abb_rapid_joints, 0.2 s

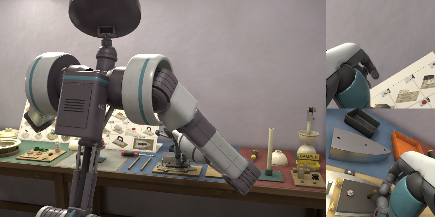R joints 49 36 -51 117 12 -90 66, 635 -115 37, -1 1 -100, 98 -22 -1, 0, tips 24 45 133, 27 71 136, 9 54 89. L joints 68 44 -32 106 26 -76 40, 845 302 342, 36 4 -93, -93 -10 -36, 39, tips 22 -17 145, 22 -99 147, 9 -54 92. Torso joints 505. Base. Camera -988 -625 677, 92 35 -20, 36 -93 0
T_ROB_R: MoveAbsJ [48.9,35.8,-50.5,117.1,12.3,-90.3,66.3], vmax, fine, tool0;
T_ROB_R: g_MoveTo 0.0;
T_ROB_R: Set_thumb [23.8,45.0,133.3];
T_ROB_R: Set_index [27.2,70.6,135.9];
T_ROB_R: Set_middle [8.6,54.2,89.3];
T_ROB_L: MoveAbsJ [68.0,43.6,-32.4,105.8,25.8,-76.4,40.1], vmax, fine, tool0;
T_ROB_L: g_MoveTo 38.8;
T_ROB_L: Set_thumb [21.9,-17.4,145.1];
T_ROB_L: Set_index [21.9,-99.1,146.6];
T_ROB_L: Set_middle [8.8,-54.0,92.5];
Set_torso [505.2];
Set_base [0.0,0.0,0.0];

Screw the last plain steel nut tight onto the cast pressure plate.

T_ROB_R: MoveAbsJ [50.3,39.5,-51.9,117.2,18.4,-81.5,56.3], vmax, fine, tool0;
T_ROB_R: Set_thumb [23.8,42.6,133.3];
T_ROB_R: Set_index [26.7,73.7,135.9];
T_ROB_R: Set_middle [8.5,54.2,89.6];
T_ROB_L: MoveAbsJ [68.0,43.5,-32.4,105.8,25.8,-76.4,40.2], vmax, fine, tool0;
T_ROB_L: g_MoveTo 39.3;
T_ROB_L: Set_thumb [22.3,-17.6,145.6];
T_ROB_L: Set_index [21.5,-98.5,146.9];
T_ROB_L: Set_middle [8.8,-54.2,92.4];
Set_base [-0.1,0.0,0.0];
